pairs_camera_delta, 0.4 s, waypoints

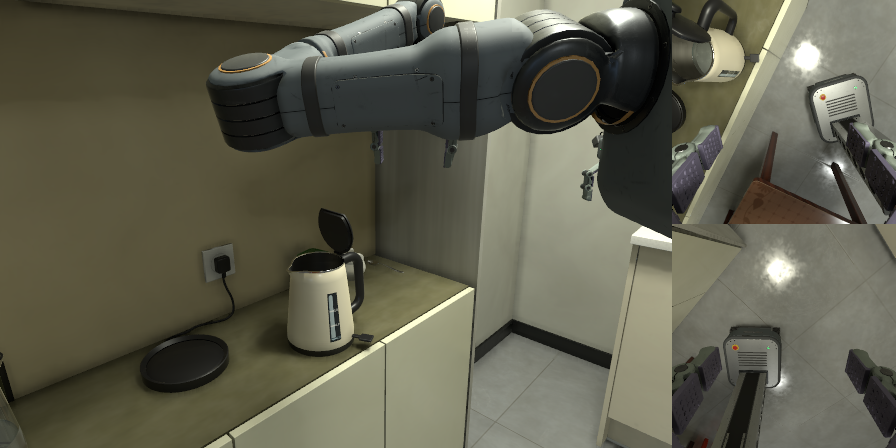R 659 -58 1044, 3 96 30, 100 -2 -3, 106. L 134 -104 762, 5 89 45, 96 9 -28, 106. Camera 562, -3 -95 -30

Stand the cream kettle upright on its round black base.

R: position x=+0 y=+0 z=+0 | L: position x=+27 y=+79 z=+60 rotation rx=+2.3 ry=-5.7 rz=-8.2
